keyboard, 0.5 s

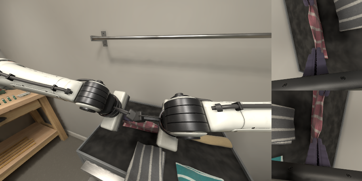R 110 322 274, 10 80 60, 27 -60 75, 2. L -25 322 321, 30 80 52, -27 60 -76, 2. Base. Head 15 28. Camera 1399, 0 47 88, 100 0 0

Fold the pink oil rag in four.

R> a3 r39 s2 k8 j3 L> a3 r39 s1 k8 j3
